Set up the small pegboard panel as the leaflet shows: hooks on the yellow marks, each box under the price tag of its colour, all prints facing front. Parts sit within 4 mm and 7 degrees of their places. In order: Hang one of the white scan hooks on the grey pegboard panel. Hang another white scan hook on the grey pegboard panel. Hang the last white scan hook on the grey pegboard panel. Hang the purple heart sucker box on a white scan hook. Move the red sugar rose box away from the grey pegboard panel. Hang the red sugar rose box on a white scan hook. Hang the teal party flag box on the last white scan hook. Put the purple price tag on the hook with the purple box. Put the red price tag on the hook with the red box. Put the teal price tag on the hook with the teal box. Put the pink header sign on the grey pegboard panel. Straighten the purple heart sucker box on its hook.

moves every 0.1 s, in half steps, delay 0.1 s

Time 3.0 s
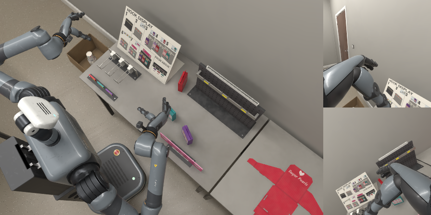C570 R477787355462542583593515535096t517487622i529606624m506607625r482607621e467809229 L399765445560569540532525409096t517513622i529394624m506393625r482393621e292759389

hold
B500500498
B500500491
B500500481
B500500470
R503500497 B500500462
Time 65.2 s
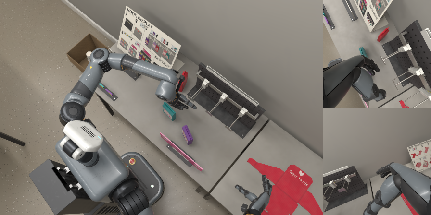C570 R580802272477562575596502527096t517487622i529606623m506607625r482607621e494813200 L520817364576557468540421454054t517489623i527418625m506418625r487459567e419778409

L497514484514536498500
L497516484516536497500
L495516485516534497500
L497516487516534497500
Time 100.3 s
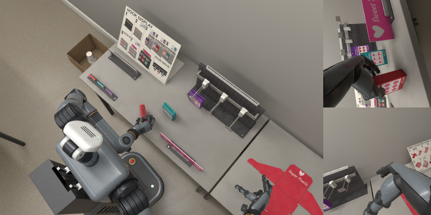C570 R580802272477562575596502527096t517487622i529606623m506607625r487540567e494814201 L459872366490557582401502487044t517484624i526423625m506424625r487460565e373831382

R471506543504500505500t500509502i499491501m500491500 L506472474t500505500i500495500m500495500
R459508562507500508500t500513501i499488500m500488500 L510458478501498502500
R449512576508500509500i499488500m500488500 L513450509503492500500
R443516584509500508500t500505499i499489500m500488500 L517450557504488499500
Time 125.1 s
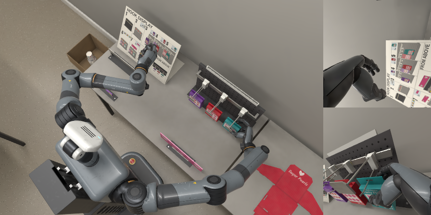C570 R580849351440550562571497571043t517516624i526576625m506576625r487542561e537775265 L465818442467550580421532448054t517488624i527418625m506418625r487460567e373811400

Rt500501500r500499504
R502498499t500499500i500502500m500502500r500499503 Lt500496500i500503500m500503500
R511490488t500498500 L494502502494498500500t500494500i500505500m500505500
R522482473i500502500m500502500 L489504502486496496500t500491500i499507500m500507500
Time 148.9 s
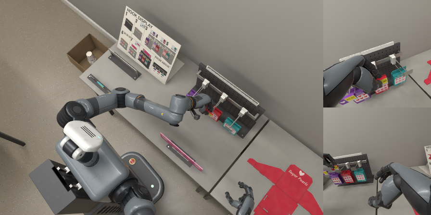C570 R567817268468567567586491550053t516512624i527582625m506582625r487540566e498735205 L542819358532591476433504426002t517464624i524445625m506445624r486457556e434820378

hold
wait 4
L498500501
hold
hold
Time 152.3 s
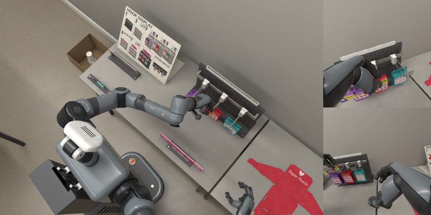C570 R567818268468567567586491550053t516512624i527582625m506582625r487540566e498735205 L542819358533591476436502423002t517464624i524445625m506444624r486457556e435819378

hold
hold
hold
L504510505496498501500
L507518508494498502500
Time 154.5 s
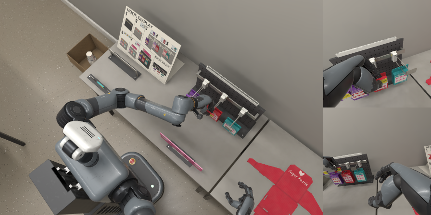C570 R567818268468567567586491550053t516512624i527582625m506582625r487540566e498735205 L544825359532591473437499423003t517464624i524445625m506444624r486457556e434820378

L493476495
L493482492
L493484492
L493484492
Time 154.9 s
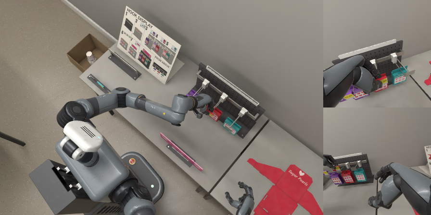C570 R567817268468567567586491550053t516512624i527582625m506582625r487540566e498735205 L543821358532591473437499422003t517464624i524445625m506444624r486457556e435819378

L495488494
L496494495
hold
hold
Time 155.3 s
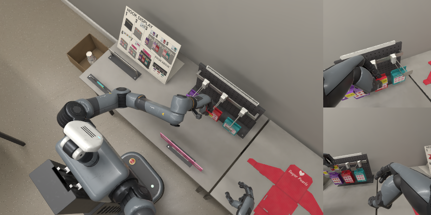C570 R567818268468567567586491550053t516512624i527582625m506582625r487540566e498735205 L542818357532591473437499422003t517464624i524445625m506444624r486457556e436819378

hold
hold
L505508506498500501500
L509516513
L509516513498500501500
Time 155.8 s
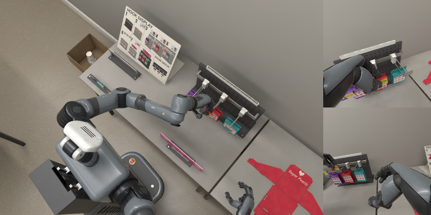C570 R567818268468567567586491550053t516512624i527582625m506582625r487540566e498735205 L542819358531591473437498422003t517464624i524445625m506444624r486457556e436819378

L506514510
L504514505
L503516503
L501518502
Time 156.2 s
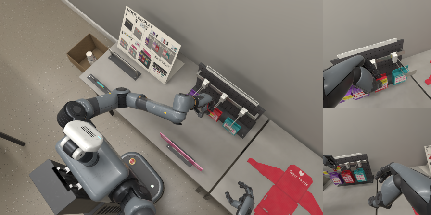C570 R567818268468567567586491550053t516512624i527582625m506582625r487540566e498735205 L544823360530591472437498423003t517464624i524445625m506444624r486457556e435819378

L500520500
L500520500
L498520501
L498522501
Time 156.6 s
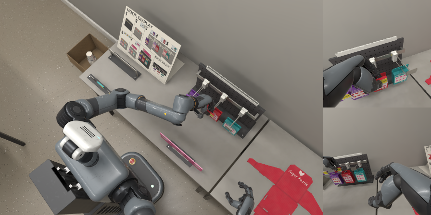C570 R567817268468567567586490550053t516512624i527582625m506582625r487540566e498735205 L544825360531591472437498423002t517464624i524445625m506444624r486457556e434820377

hold
L501520502
hold
hold
L500506503495500504500e501496504
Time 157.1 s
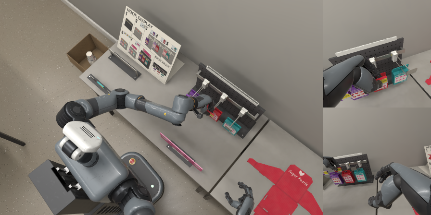C570 R567817268468567567586490550053t516512624i527582625m506582625r487540566e498735205 L544826360532591473437499423002t517464624i524446625m506445624r486457556e434821377

L501494504494500505500e505490506
L502492506495500504500
L502492506497500503500
L500496503
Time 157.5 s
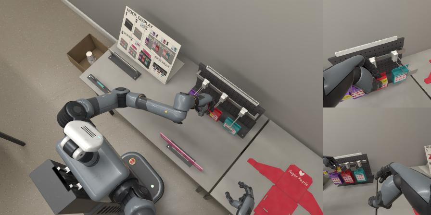C570 R567818268468567567586491550053t516512624i527582625m506582625r487540566e498735205 L544825360529591469437494423003t517464624i524445625m506444624r486457556e435819378

L498500501498500501500
L501508502
L501512502
L500514500
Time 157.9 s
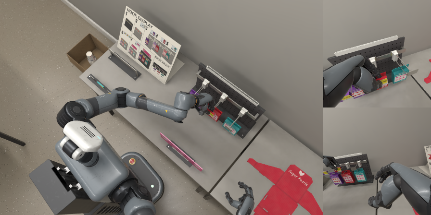C570 R567817268468567567586491550053t516512624i527582625m506582625r487540566e498735205 L544825361529591469437493423003t517464624i524445625m506444624r486457556e435819378

L500514500
L500514500
L498512501
hold
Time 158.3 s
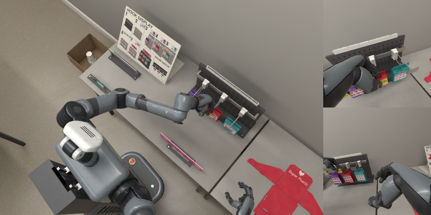C570 R567817268468567567586491550053t516512624i527582625m506582625r487540566e498735205 L544828360529591469437493423003t517464624i524445625m506444624r486457556e434820378

hold
L501502502
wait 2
L500502500503500497500
L500502500506500495500
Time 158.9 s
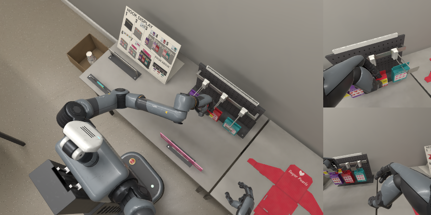C570 R567817268468567567586491550053t516512624i527582625m506582625r487540566e498735205 L544828360529591469437494423003t517464624i524445625m506444624r486457556e434820378

L500502500508500493500
L500502500506500495500t502489497i499507498m500504499
L500502500505500496500t501496499i500502499m500501499
Lt500501500i500499500m500499500
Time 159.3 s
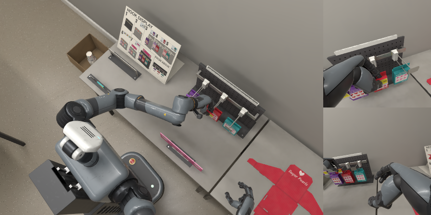C570 R567817268468567567586491550053t516512624i527582625m506582625r487540566e498735205 L544828360533591473437500423003t517464624i524445625m506444625r486457556e432821378

Lt500501500
Lt500501500i500498500m500498500
Lt500502500i500497500m500497500
Lt500505500i501493500m500494500r500501502
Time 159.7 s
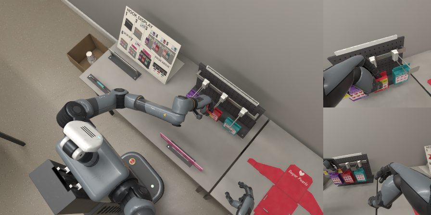C570 R567818268468567567586491550053t516512624i527582625m506582625r487540566e498735205 L544829361533591474437501423007t517467624i524444625m506442624r486457556e432822378

Lt500508499i501490499m500492500r500501505
Lt500505499r500501505
Lt500502500i500496500r500501505
L498496501m500498500r500501505
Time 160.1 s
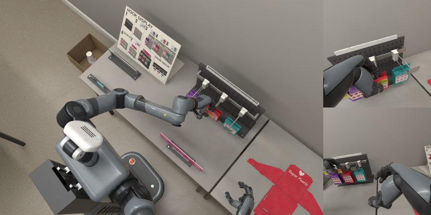C570 R567818268468567567586491550053t516512624i527582625m506582625r487540566e498735205 L544829361533591474437501423022t516473623i525434624m506434624r487458561e432822378

L492482507m500499500r500501505
L485464513500498500500t500501500i500499500m500499500
L471452525499496498500
L455452539498494494500
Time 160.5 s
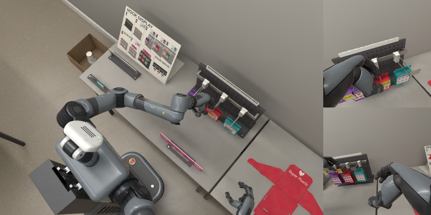C570 R567818268468567567586491550053t516512624i527582625m506582625r487540566e498735205 L542823362534591474437501422024t516473624i525433625m506433624r487460566e432821379

L438470559496490490500e443518528
L425488575494486487500e419528528
L420500582493486485500e406532520
L420506582493488485500e403532513
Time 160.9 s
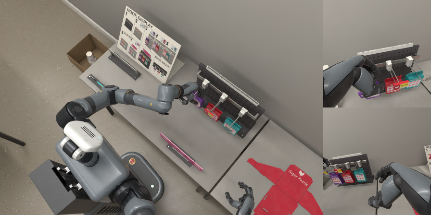C570 R567818268468567567586491550053t516512624i527582625m506582625r487540566e498735205 L528818376543586474444503417025t516474624i525433625m506433624r487460567e420824384

L423510582494490487500e402526508
L423512582495492488500
L423516577495494491500
L424520574495496491500
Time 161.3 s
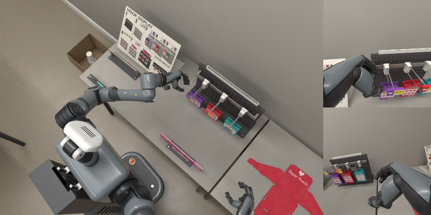C570 R567818268468567567586491550053t516512624i527582625m506582625r487540566e498735205 L512820394553580474451504413025t516474624i525433625m506433624r487460567e399830386

L434520562496498493500
L448518547499498496500
L466512532
L479508518499500498500
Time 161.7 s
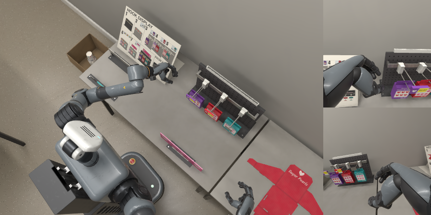C570 R567817268468567567586491550053t516512624i527582625m506582625r487540566e498735205 L499824406558577473453505412025t516474624i525433625m506433624r487460567e382832383

L480508517
L470512523
L451520535502500499500e447492490
L433528545500500497500
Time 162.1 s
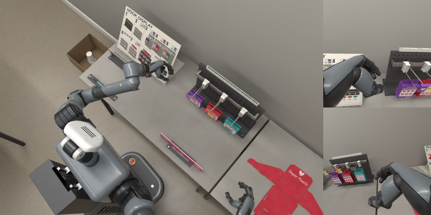C570 R567818268468567567586491550053t516512624i527582625m506582625r487540566e498735205 L493826411558576472452505412025t516474624i525433625m506433624r487460567e376832382

L418534549
L411538547500502500500
L406540544503502503500
L404542538504502505500
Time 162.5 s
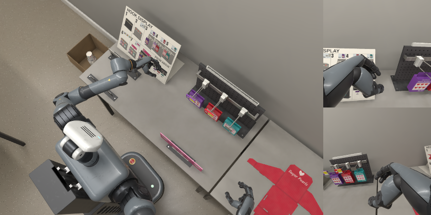C570 R567817268468567567586491550053t516512624i527582625m506582625r487540566e498735205 L475833421559576472452505413025t516474624i525433625m506433624r487460567e359829377

L403542531504502505500
L400542525504504505500
L399542521504504507500
L399542518504504507500
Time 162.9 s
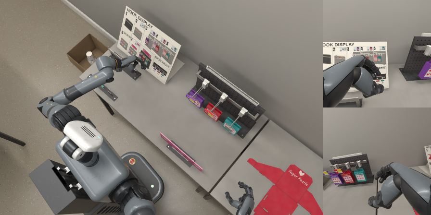C570 R567818268468567567586491550053t516512624i527582625m506582625r487540566e498735205 L453843428556579473449507414025t516474624i525433625m506433624r487460567e343823368

L401542514505506509500
L399540511504506510500
L399540508504506510500
L399540505504508510500
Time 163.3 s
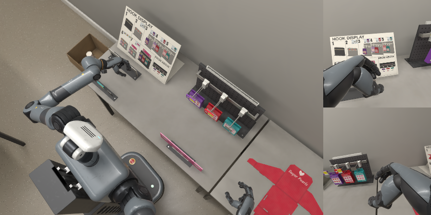C570 R567818268468567567586491550053t516512624i527582625m506582625r487540566e498735205 L431852431549583474446506416025t516474624i525432625m506433624r487460567e331814360

L396540502504510510500
L396538502504510510500
L397538500505510512500
L399538500505510512500
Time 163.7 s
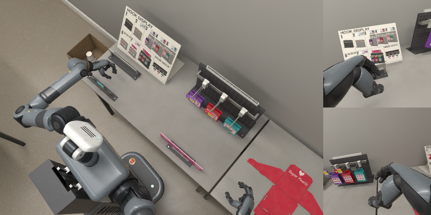C570 R567818268468567567586491550053t516512624i527582624m506582625r487540566e498735205 L408860431541587474440505420025t516474624i525432625m506433624r487460567e325808352

L404536499504510510500
L414532498502508509500
L435524498502506509500
L457514500502506506500
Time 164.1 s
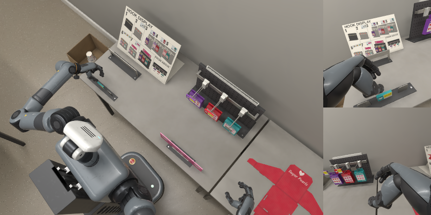C570 R567817268468567567586491550053t516512624i527582625m506582625r487540566e498735205 L388868431534591474435503424025t516474624i525433625m506433624r487460567e322806346

L477508501
L492504499
L499502498498500501500
L500500500
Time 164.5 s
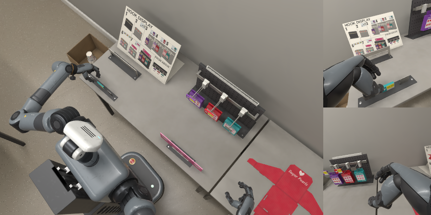C570 R567818268468567567586491550053t516512624i527582625m506582625r487540566e498735205 L384869431532591474433502426025t516474624i525432625m506433624r487460567e322806345

hold
hold
L505512496
L509526492
L512536490
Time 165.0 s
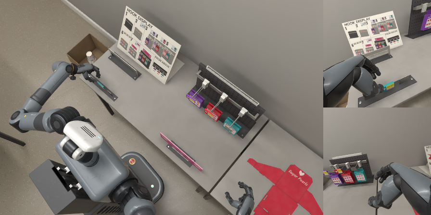C570 R567818268468567567586491550053t516512624i527582625m506582625r487540566e498735205 L384870430531591474433501426025t516474624i525432625m506433624r487460567e322806345

L514540488
L512538490
L511532491t500496500i500503500m500503500
L509526492t500494500i499505500m500505500
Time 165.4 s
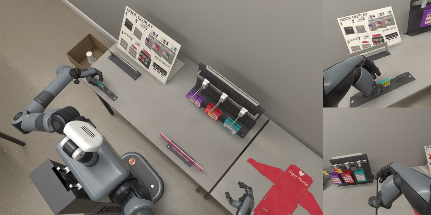C570 R567818268468567567586491550053t516512624i527582625m506582625r487540566e498735205 L387878428531591474433501426025t516474624i525432625m506433624r487460567e324809345

L508522493i499505500
L505512496t500495500i499506500m500505500
Lt500495500i499506500m500505500
Lt500495500i499506500m500505500
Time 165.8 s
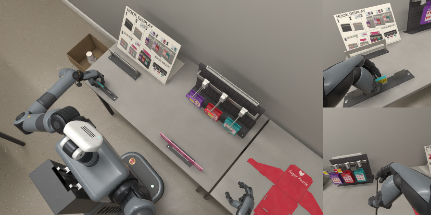C570 R567818268468567567586491550053t516512624i527582625m506582625r487540566e498735205 L388883427531591474433501426013t516468624i525438625m506438625r487460567e325811345

Lt500495500i499506500m500505500
Lt500495500i499506500m500505500
Lt501497499i500503499m500501499
L499502498t501492497i500505498m500502498r500500499
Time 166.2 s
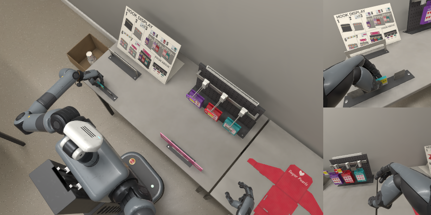C570 R567818268468567567586491550053t516512624i527582625m506582625r487540566e498735205 L388883427531591474433502425004t516464624i524444626m506443625r487460567e325811345

Lt502487495i500506497m500504497r500500497
Lt502486495i499508497m500506498
Lr500500497
Lt501488496r500500497
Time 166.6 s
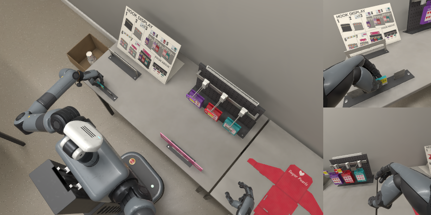C570 R567818268468567567586491550053t516512624i527582625m506582625r487540566e498735205 L388883427531591474433502426003t517463623i524444625m506443624r487459564e325811344

Lm500505497r500500497
Lr500500497
hold
Lr500499497
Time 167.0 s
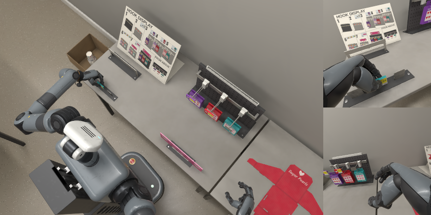C570 R567818268468567567586491550053t516512624i527582624m506582625r487540566e498735205 L388883427531591474433502426003t516463623i524444625m506444624r487459560e325811344

hold
hold
L499480498r500499499e493486501
L505460496e487476500
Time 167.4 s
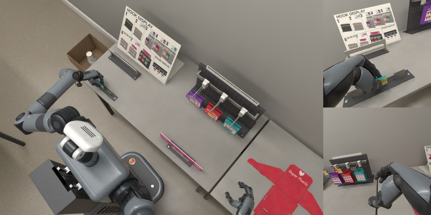C570 R567818268468567567586491550053t516512624i527582625m506582625r487540566e498735205 L388883426531591474433501425003t516463623i524444625m506443624r487458558e325811344

L528452492496504501500
L556454489491508502500
L583466483490510504500
L602480478487512503500
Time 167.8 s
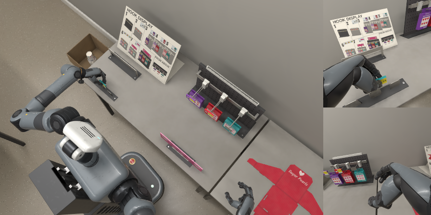C570 R567817268468567567586491550053t516512624i527582625m506582625r487540566e498735205 L396873424529591469431498428003t516463623i524444625m506444624r486458557e323806347

L608484475485514505500
L607482471487514506500
L605480465488510505500
L605478462490510504500
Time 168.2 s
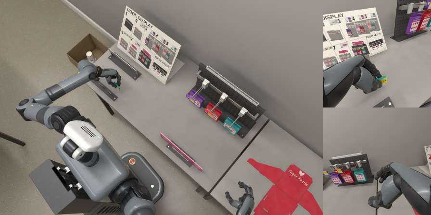C570 R567818268468567567586491550053t516512624i527582625m506582625r487540566e498735205 L419869418522588457424488436003t516463623i524444625m506444624r486458557e327807360

L602476459491510505500
L599474459491508505500
L598472455493506504500
L597472453494506505500
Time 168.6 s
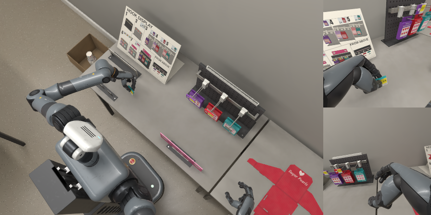C570 R567818268468567567586491550053t516512624i527582625m506582625r487540566e498735205 L442864409515585450421480442003t516463623i524444625m506444624r486458557e335810373

L596470449495504504500
L593468449495504504500
L592466444
L591464443498502501500
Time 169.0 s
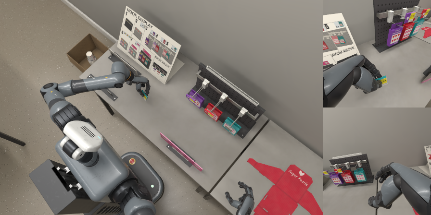C570 R567818268468567567586491550053t516512624i527582625m506582625r487540566e498735205 L462857397510584446419475446003t516463623i524444625m506444624r486458557e348814384

L587464441500500503500
L587462441
L585462440501498502500i499509496m500504498r500499499
L584460438501498502500
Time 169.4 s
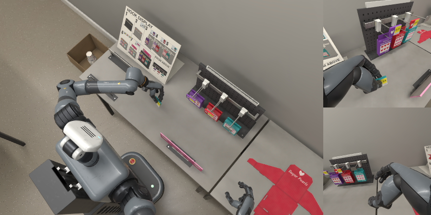C570 R567818268468567567586491550053t516512624i527582625m506582625r487540566e498735205 L481849385508584446420473446003t516463623i524444625m506444624r486458557e366820391

L583460437504496502500
L583458437506496500500
L583458437507494499500
L581458438509494498500
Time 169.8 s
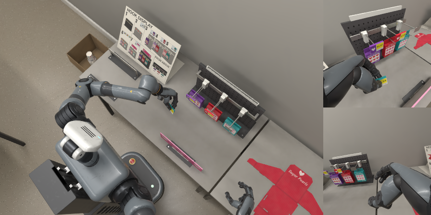C570 R567818268468567567586491550053t516512624i527582625m506582625r487540566e498735205 L500841371508586449422474444003t516463623i524444625m506443624r486457556e387823394

L581458438509494498500
L583458437510492496500
L584458438512492495500
L585458440512492495500
